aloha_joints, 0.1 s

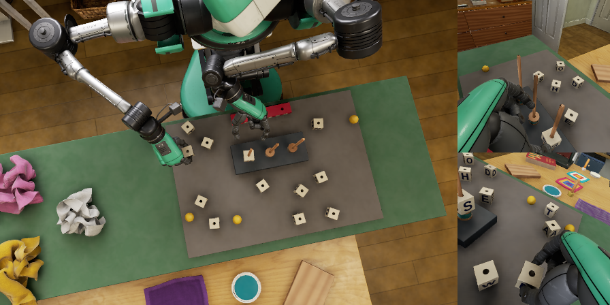R joints 136 96 -120 138 -99 51 -138, 441 -220 865, -5 34 -94, 99 17 1, 16, tips 15 25 124, 15 66 125, 7 45 62, -10 42 56, -22 42 51. L joints 147 5 -103 114 -88 105 8, 448 -26 980, 58 -15 -80, -23 -97 2, 38, tips 15 -10 124, 15 -83 125, 7 -44 74, -10 -41 66, -22 -40 59. Torso joints 139. Base. Camera 602 -119 1865, -13 3 -99, 19 98 0
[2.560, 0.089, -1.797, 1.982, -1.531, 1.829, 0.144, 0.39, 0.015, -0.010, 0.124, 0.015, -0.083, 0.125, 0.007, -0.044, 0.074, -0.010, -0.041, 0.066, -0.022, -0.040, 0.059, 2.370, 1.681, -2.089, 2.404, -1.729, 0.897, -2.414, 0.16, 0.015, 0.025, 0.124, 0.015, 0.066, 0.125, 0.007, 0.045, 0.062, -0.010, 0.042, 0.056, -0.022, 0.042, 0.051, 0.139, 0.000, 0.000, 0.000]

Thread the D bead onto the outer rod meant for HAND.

[2.610, 0.226, -1.742, 2.027, -1.588, 1.788, -0.094, 0.39, 0.015, -0.011, 0.124, 0.015, -0.083, 0.125, 0.007, -0.044, 0.074, -0.010, -0.041, 0.066, -0.022, -0.040, 0.060, 2.409, 1.547, -2.024, 2.405, -1.799, 0.972, -2.113, 0.00, 0.016, 0.037, 0.121, 0.017, 0.055, 0.122, 0.007, 0.045, 0.062, -0.010, 0.042, 0.057, -0.021, 0.041, 0.052, 0.139, 0.000, 0.000, 0.000]
